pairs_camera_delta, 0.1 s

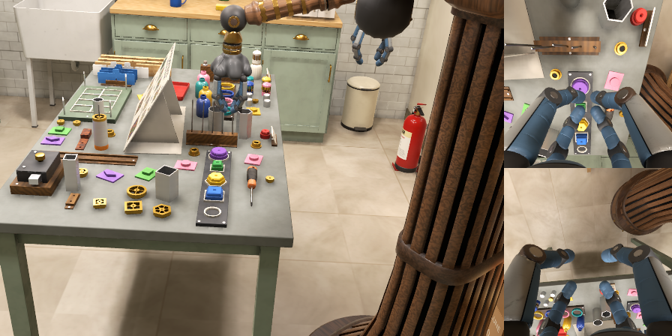R 412 -388 1955, -6 88 48, -78 25 -57, 69, tips 0 -45 179, 44 0 179, 0 44 179, -44 0 179. L -74 -201 1808, -7 88 47, 70 -30 65, 20, tips 0 19 179, 20 0 178, 0 -20 178, -20 0 178. Base. Camera 872, 6 -88 -48

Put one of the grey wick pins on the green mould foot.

R: position x=+0 y=+0 z=+0 rotation rx=+0.1 ry=+0.0 rz=+0.0 grip=-1 thumb thumb_x=+0 thumb_y=+0 thumb_z=+0 index index_x=+0 index_y=+0 index_z=+0 middle middle_x=+0 middle_y=+1 middle_z=+0 ring ring_x=-1 ring_y=+0 ring_z=+0 | L: position x=+7 y=-36 z=+40 rotation rx=+0.4 ry=-0.4 rz=-0.3 grip=-9 thumb thumb_x=+0 thumb_y=-1 thumb_z=-1 index index_x=-2 index_y=+0 index_z=-1 middle middle_x=+0 middle_y=+2 middle_z=-1 ring ring_x=+2 ring_y=+0 ring_z=-1 | base forward=+0 left=+0 turn_left=+0.0
